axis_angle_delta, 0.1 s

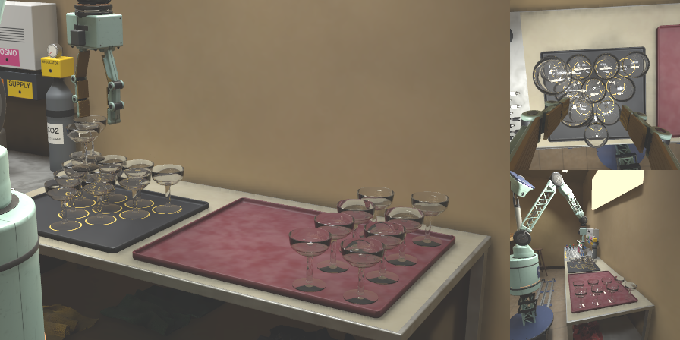R 667 157 1042, 0 0 -100, -28 -96 0, 105. Base. Camera -1003 -1030 1459, 88 40 -27, 42 -91 1

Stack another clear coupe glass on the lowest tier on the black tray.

position: 0.1 -5.9 0.1; rotation: -0.12 0.01 -0.99 2.1
base: 0.0 0.0 0.0
